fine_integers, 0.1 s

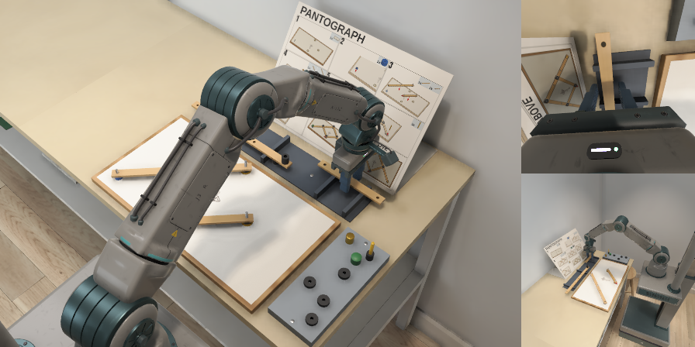R 681 -36 831, 0 0 -100, -100 3 0, 38. Camera -96 -452 1853, 49 44 -76, 65 -76 -2
68091,-3560,83073,-21878,22517,-33,3772

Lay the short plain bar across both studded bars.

68099,-3554,83060,-21877,22519,-41,872
